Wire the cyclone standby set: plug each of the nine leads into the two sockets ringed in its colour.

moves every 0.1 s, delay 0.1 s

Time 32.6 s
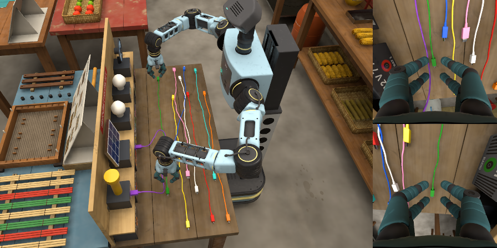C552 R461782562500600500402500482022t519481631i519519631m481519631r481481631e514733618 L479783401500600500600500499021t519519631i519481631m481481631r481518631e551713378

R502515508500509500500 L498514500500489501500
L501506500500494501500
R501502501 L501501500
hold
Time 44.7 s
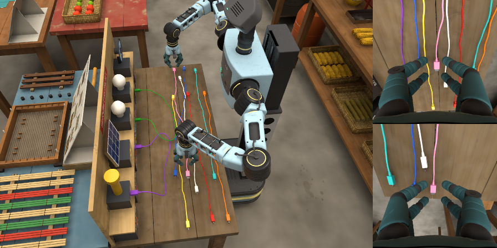C552 R484786587500600500401500486025t519479631i519521631m481521631r481479631e544714631 L500786423500600500600500506026t519521631i519479631m481479631r481521631e560718377

L501502500500499500500
hold
hold
R501513500 L502512500500501501500
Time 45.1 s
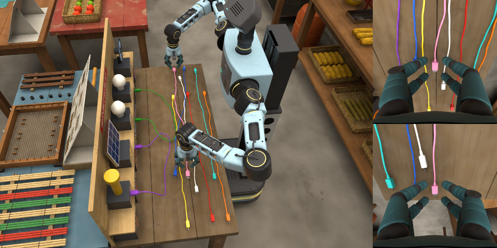C552 R484788588500600500400500491025t519479631i519521631m481521631r481479631e544714631 L501789422500600500600500509026t519521631i519479631m481479631r481521631e560718377

R501526500500499501500 L502525499500502501500
R501534500 L502532499
R502531500t500506500i500496500m500495500r500505500 L501530500t500494499i500504500m500505500r500495500
R501523500 L501523500
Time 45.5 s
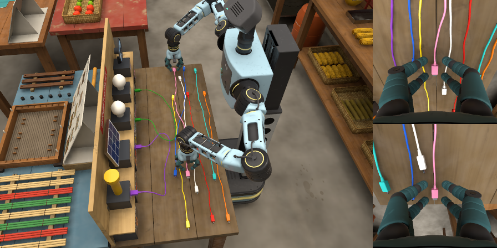C552 R484795588500600500400500490025t519479631i519521631m481521631r481479631e543716631 L501795422500600500600500508026t519521631i519479631m481479631r481521631e559718377

R502516500t500506500i500496500m500495500r500505500 L501516500t500494500r500495500
R501508500t500506500i500496500m500495500r500505500 L501508500t500496500i500504500m500505500r500495500
Rt500506500i500496500m500495500r500505500 Lt500496500i500504500m500505500r500495500
Rt500506500i500496500m500500499r500501500 Lt500495500i500504500m500500501r500501500
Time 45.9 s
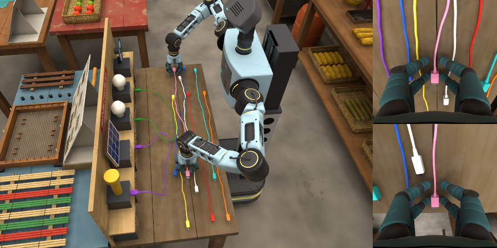C552 R485802588500600500401500490014t519486631i519517631m481516631r481484631e541718631 L501802422500600500600500508015t519514631i519483631m481484631r481516631e556719377

Rt500506500i500496501m500500499r500499500 Li500504501m500499500r500501500
Rt500506499i500496500 Lt500496500i500504500
Rt500504500i500495500 Lt500495500i500504500m500500499
Rt500506500i500494500m500500501 L501500500t500495500i500505500
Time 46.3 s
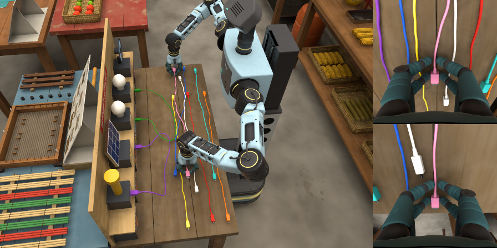C552 R485802588499600500401500490003t519494631i519512631m481517631r481484631e541718631 L501802422499600500600501508006t519509631i519487631m481483632r481517631e556719377

Lt500496500i500505500
Ri500494499 Lt500495500i500505500
Ri500492499 Lt500494500i500506500
Ri500491498m500500499
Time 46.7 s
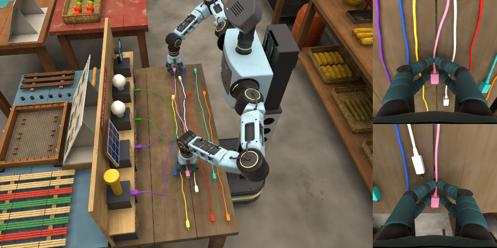C552 R485802588499600500401500490000t519496633i519511633m481517632r481484631e541718631 L501802422499600500600501508000t519506632i519491632m481483631r481517631e556719377

Li500508499
Rt500511494i500484492m500486495r500513495 Li500509498
Rt500525484i500465476m500466482r500532482 Lt500487493i500518491m500514495r500485494
Rt500535472i500453456m500454464r500545464 Lt500474483i500536474m500533481r500466480
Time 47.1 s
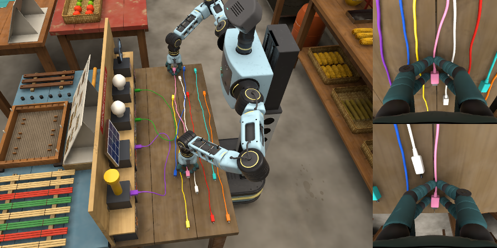C552 R484802588499600500401499490000t519496633i519510633m481516631r481485631e541718631 L501802422499600500600501508000t519505633i519491633m481483631r481517631e556719377

Rt500536469i500451450m500453459r500546459 Lt500464471i500548454m500546464r500454463
Ri500452452r500546460 Lt500463469i500549450m500546460r500453459
Rt499534472 Lt500464470i500547451r500454460
hold
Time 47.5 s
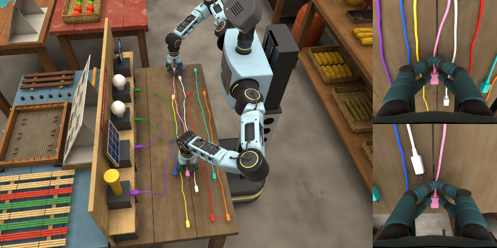C552 R484802588499600500401499490000t519499630i519508632m481513630r481487630e541718631 L501802422499600500600501508000t519502631i519493632m481486630r481513630e556719377

hold
Rt500532473
R501499500500499500500 L501498500500501500500
R500492500500493500500 L500488503500506500500
R499484499500485500500 L498475507500511500500
R497479499500480500500 L494463516500517500500
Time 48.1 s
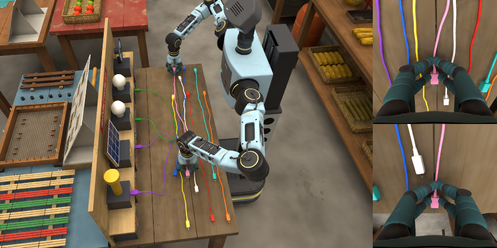C552 R485802588500600500401500488000t519500630i519508632m481513630r481487630e541718631 L501801422499600500600500506000t519502631i519493632m481486630r481513630e557719377

R495477499500478500500 L490458524500520500500
R492479498500477500500 L485460533500522500500
R488480497500477500500 L482463539500523500500
R486482497500477500500 L481469544500524500500
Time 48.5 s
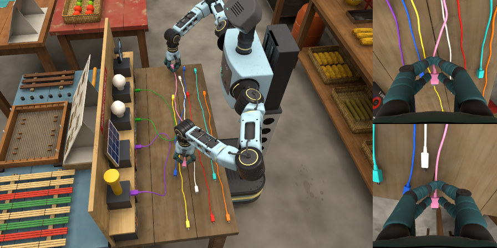C552 R483794588499600500407499464000t519500630i519508632m481513630r481487630e542717631 L498788429499600500599501484000t519502631i519493632m481486630r481513630e552716378

R483484496500477500500 L480474547500524500500t500465471
R482487496500477500500 L480481550500524500500e444482522
R481489495500477500500 L479487551500523500500e443483529
R480491496501478500500 L479494552501523500500e446485533
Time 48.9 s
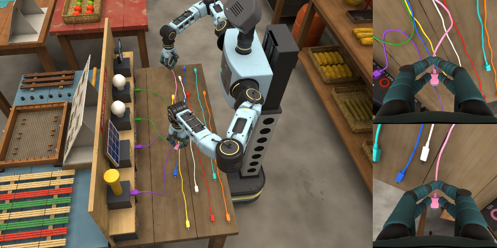C552 R477789586500600500420500440000t519500630i519508632m481513630r481487630e538719630 L491779445500600500590500457000t519502631i519493632m481486630r481513630e534711383

R479494495501478500500 L478500552501523500500
R478496495500478501500 L478505552501524501500
R478499494500477501500e480510492 L478510552501524501500
R479502495500477501500e481508492 L478514551501524501500
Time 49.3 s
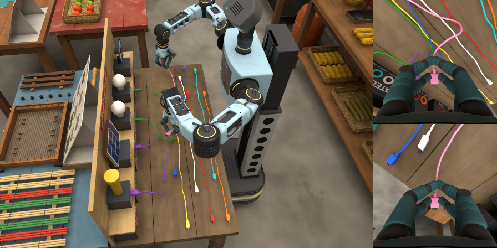C552 R470786585500600500439500421000t519500630i519508632m481513630r481487630e532723628 L484778463500600499575499434000t519502631i519493632m481486630r481513630e516706396

R479505494500477500500 L477516549501523501500
R480508495500477500500 L476518548501523501500
R480509495500478500500 L474519547501523501500
R480509495500478501500 L472520545501523501500
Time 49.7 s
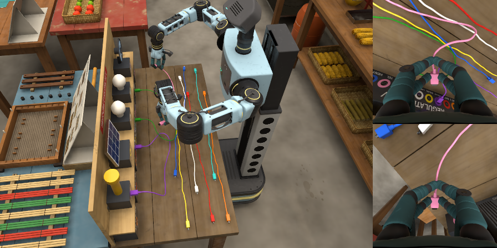C552 R462788583500600500463500407000t519500630i519508632m481513630r481487630e525726626 L476783481500600499554499416000t519502631i519493632m481486630r481513630e503709412

R480509495500478501500 L470520543501523501500e480516549
R480509496500477501500 L467519538501523501500e484515548
R480508496501477501500 L466517532501521501500
R480507496501478501500 L468514522500518501500
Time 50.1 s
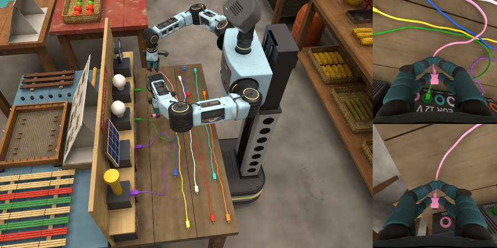C552 R455791582500600499489499401000t519500630i519508632m481513630r481487630e520729622 L466789496501600500529500404000t519502631i519493632m481486630r481513630e495714429

R481505496501480501500 L472510512500514501500
R487503497500486501500 L481506504
L491503499501504502500
hold
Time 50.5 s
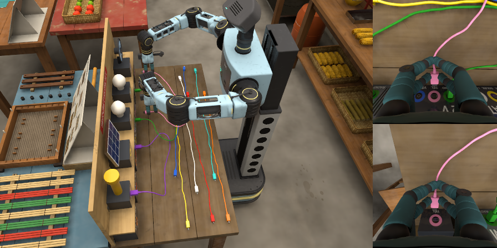C552 R448794581500600500513500401000t519500630i519508632m481513630r481487630e515732618 L456793503501600499511499401000t519502631i519493632m481486630r481513630e494718439

hold
hold
hold
hold
R501499499
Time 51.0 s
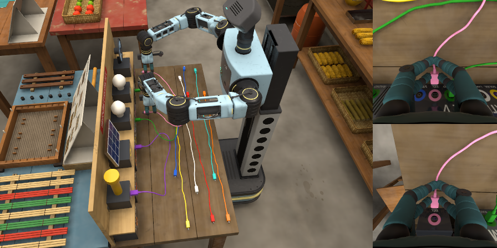C552 R447794581499600500515500401000t519500630i519508632m481513630r481487630e514732618 L455794503499600500510500400000t519502631i519493632m481486630r481513630e494719439

L500500498
hold
hold
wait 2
R492499498500499500500 L493500498
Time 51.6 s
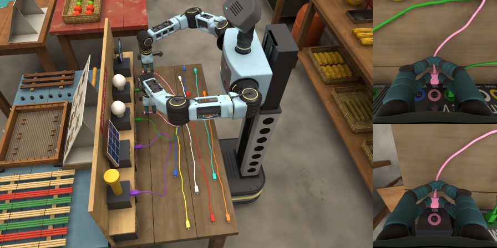C552 R447794581499600500515500401000t519500630i519508632m481513630r481487630e514732618 L455794503499600500510500400000t519502631i519493632m481486630r481513630e494719439

R484499496 L485500497500500499500
R480500496501499499500 L481500497
R482500496 L482500497
R487499497 L487500498
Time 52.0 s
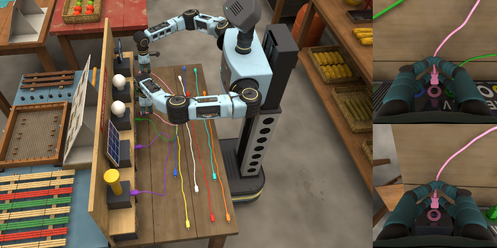C552 R442794581500600500516500401000t519500630i519508632m481513630r481487630e511733616 L450794502501600500510500400000t519502631i519493632m481486630r481513630e494720441

R490498498500500501500 L491499498
R491498498 L492499498
R490499499 L491499498
R488499497 L488500498
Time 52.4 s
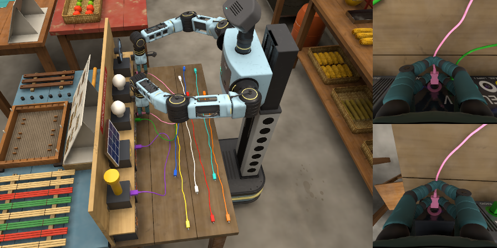C552 R438794580500600500516500401000t519500630i519508632m481513630r481487630e508734613 L446794502501600500510500400000t519502631i519493632m481486630r481513630e494721443

R486499497 L486500498
R485500497 L486500497
R486501498 L486501497
R489501498
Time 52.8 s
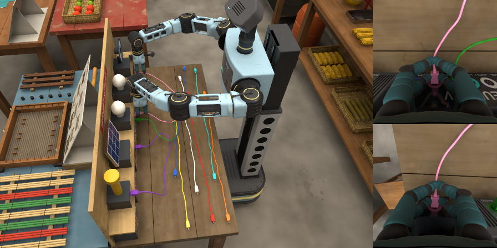C552 R436794580501600500516500401000t519500630i519508632m481514630r481487630e505734609 L444794502501600500510500400000t519502631i519493632m481486630r481513630e494722447

hold
hold
hold
R496501499t500528477i500455458m500456465r500543465 L496501498t500469475i500544458m500543466r500457466
R501501499t500511491i500472480m500472484r500527484 L501501499t500486489i500527480m500527484r500473484
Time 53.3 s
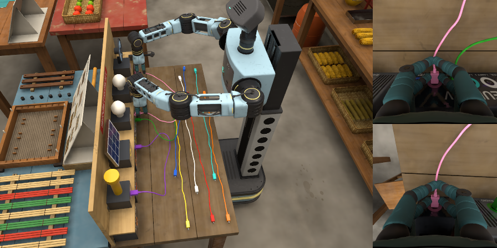C552 R436794580501600501516500401000t519500630i519508632m481514630r481487630e504735609 L444794502501600500510500400000t519502631i519493632m481486630r481513630e494723448

R502501499t500488500i500501496m500497498r500503498 L502501499t500510498i500498496m500503498r500497498e498494495
Rt500480501i500512499m500507500r500493500 L501501499t500518500i500486499m500493501r500507501
Rt500481502i500516501m500508501r500493501 Lt500519501i500483500m500493501r500508501
R502499499500501500500t500490502i500514502m500505501r500495501 L502499498500499500500t500511501i500487501m500495501r500506501
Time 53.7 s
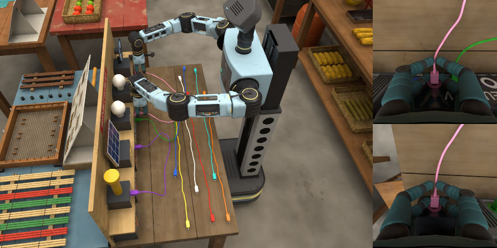C552 R435794580500600500516500401009t519486630i519512630m481517630r481483630e505734610 L444794501500600500510500400009t519514630i519488630m481483630r481516630e493721446

R508491500500507500500i500505501m500502501r500498501 L509490498500495500500t500502501i500496501m500498501r500502501
R514483501500514500500i500499500m500499500r500501500 L515481496500491501500t500498500m500501500r500499500
R517478502500520500500t500501500 L519472489500486501500
R519477502500522500500 L521468481500484500500
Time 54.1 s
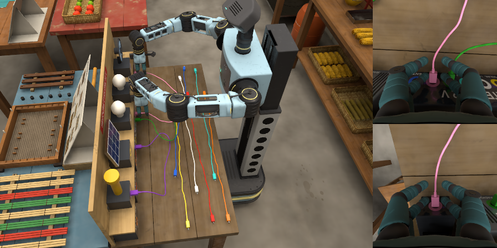C552 R438791580500600500506500400024t519480631i519520631m481520631r481480631e507734612 L446791501500600500516500401023t519520631i519480631m481480631r481520631e493719443

R519477502500522499500 L521467472500481499500i500501500
R520478501500522499500 L520469466500480499500
R520479501500522500500e511489511 L519473460500480499500e513481459
R522480502500522500500 L518477456500480499500e515481459
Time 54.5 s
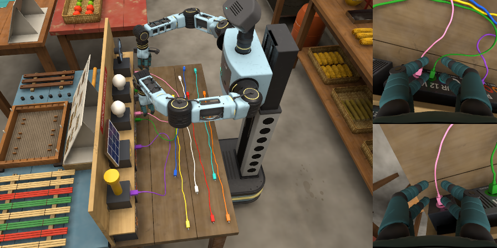C552 R444784581500600500479500402022t519481631i519519631m481519631r481481631e511731616 L453780492499600500537500407022t519519631i519481631m481481631r481519631e495712430

R523482503500521500500 L518481454500480499500e519485457
R525484504500521499500 L518485453500480499500
R526488504500522499500 L517489455500481499500
R527491504500522499500 L516493459499482499500
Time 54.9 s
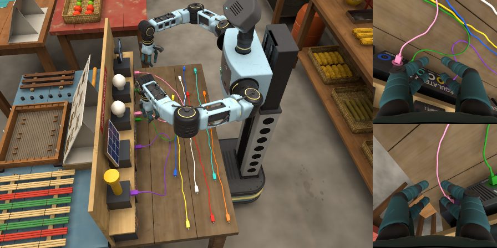C552 R452778582500600501455500411022t519481631i519519631m481519631r481481631e517727621 L458774476499600501558501418022t519519631i519481631m481481631r481519631e501707415

R527493504500521500500 L513496466499485499500
R524495504500518500500 L511498474499489499500
R517497503500512500500 L507499484500493500500
L504500492500497500500
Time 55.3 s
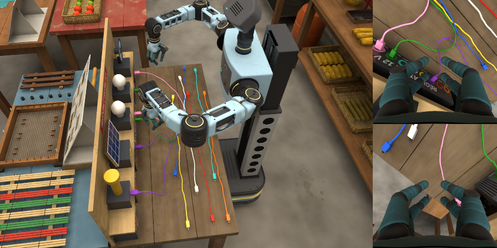C552 R461776583499600501435500424022t519481631i519519631m481519631r481481631e524724625 L462772465500600500571500429022t519519631i519481631m481481631r481519631e507706405

R503499500500502499500
hold
hold
hold
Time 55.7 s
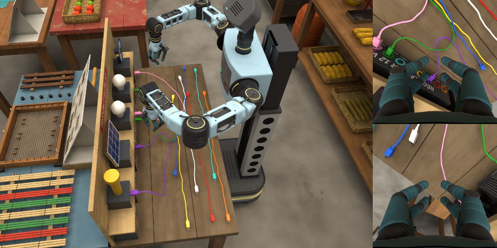C552 R462775584500600501433501426022t519481631i519519631m481519631r481481631e525724626 L463772464500600500572500430022t519519631i519481631m481481631r481519631e509706403

hold
hold
R502500499 L502499499
hold
hold
R501499499
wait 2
B496500500
B486499500
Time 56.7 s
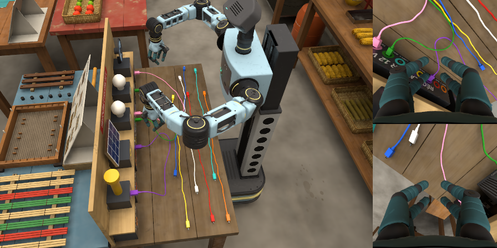C552 R462775583500600501433501426022t519481631i519519631m481519631r481481631e525724626 L463772464500600500572500430022t519519631i519481631m481481631r481519631e509706403

L502499500 B475498500
B473498500
B482499500
hold
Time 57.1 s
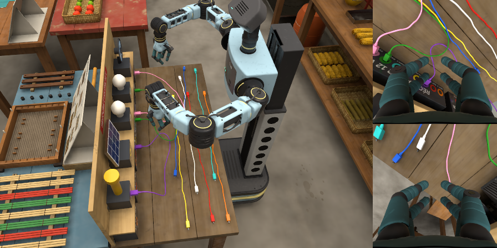C552 R470775585500600501433501426022t519481631i519519631m481519631r481481631e533724627 L471772465500600500572500430022t519519631i519481631m481481631r481519631e517706404

hold
hold
hold
hold
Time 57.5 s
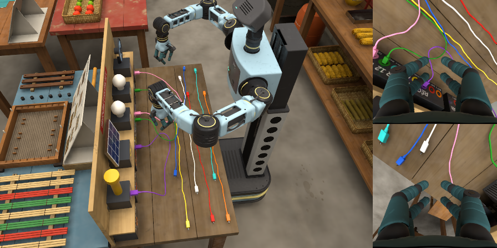C552 R470776585501600501433501426022t519481631i519519631m481519631r481481631e534724627 L471773465501600500572500430022t519519631i519481631m481481631r481519631e518706405

hold
hold
hold
hold
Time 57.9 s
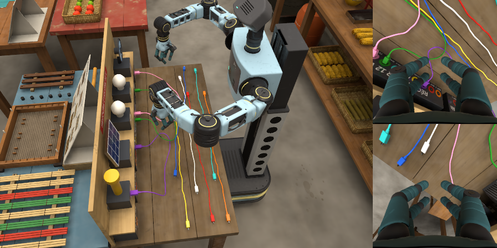C552 R472775585500600501433501426022t519481631i519519631m481519631r481481631e535724627 L473772466500600500572500430022t519519631i519481631m481481631r481519631e518706405

hold
hold
R511500501500507500500 L505501490500496500500
R519501503500514500500 L508503479500491500500
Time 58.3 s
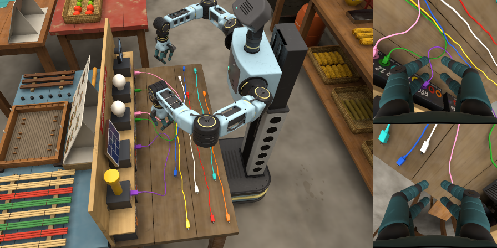C552 R471775585500600501433501426022t519481631i519519631m481519631r481481631e535724627 L472772466500600500572500430022t519519631i519481631m481481631r481519631e518706405

R527502505500520500500 L513505467500486500500
R530501505500522500500 L516506460500483500500
R530502505500522500500 L518507456500482500500
R529503506500522500500 L518508454500481500500
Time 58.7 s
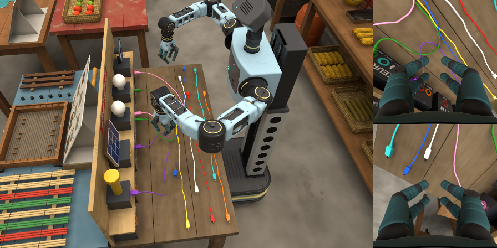C552 R478776586500600500420500440022t519481631i519519631m481519631r481481631e541721630 L475774457500600500580500441022t519519631i519481631m481481631r481519631e524708398

R528505506500522500500 L518508453500480500500e536504474
R527507506499522500500 L518509454500480500500
R527509505499522500500 L518511455499480500500
R526511505500521500500 L518515457499481500500
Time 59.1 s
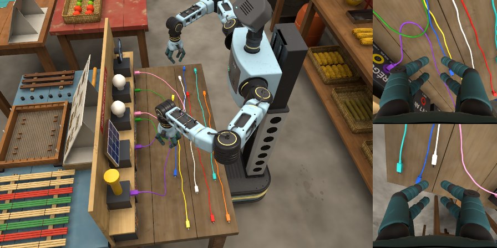C552 R488778588500600500407500464022t519481631i519519631m481519631r481481631e550716632 L481777441500600501592501461022t519519631i519481631m481481631r481519631e536710388

R524515505500521500500 L517519462499482499500
R521518505500521500500 L514522468500483500500
R516520504500521500500 L510523478500486500500
R511520502500519500500 L506521487500489500500
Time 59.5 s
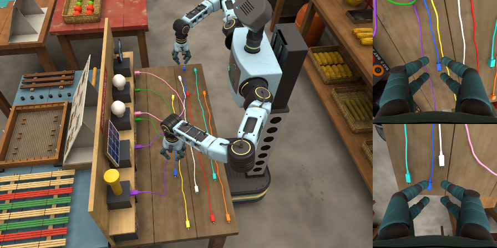C552 R496783590499600500401500488022t519481631i519519631m481519631r481481631e557711633 L486783427500600500598500482022t519519631i519481631m481481631r481519631e547713383

R506515501500513500500 L503514494
hold
hold
hold
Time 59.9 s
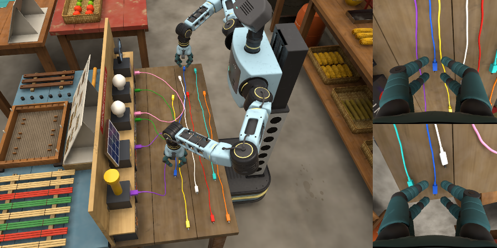C552 R499788590500600500400500506022t519481631i519519631m481519631r481481631e558711633 L488788423500600500600500492022t519519631i519481631m481481631r481519631e549715382

hold
hold
hold
R500500501 L500499501
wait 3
